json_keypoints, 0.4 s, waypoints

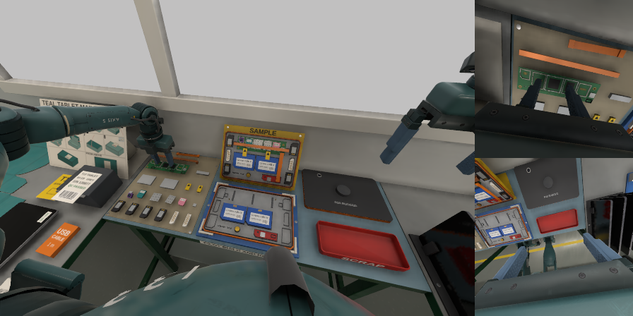R 386 -255 1058, 0 0 -100, 0 -100 0, 110. L 527 399 786, 1 0 -100, 0 -100 0, 48. Base. Head 12 43. Camera 110 17 1267, 71 15 -69, 21 -98 0
{"right": {"points": [386.3, -255.3, 1178.3, 386.4, -190.2, 1058.4, 386.4, -320.2, 1058.3]}, "left": {"points": [526.1, 398.6, 905.7, 527.2, 364.6, 785.7, 527.2, 432.8, 785.7]}, "base": [0.0, 0.0, 0.000], "head": [0.209, 0.758]}

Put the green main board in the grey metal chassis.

{"left": {"points": [526.0, 398.7, 897.3, 527.0, 364.8, 777.2, 527.0, 432.9, 777.4]}}
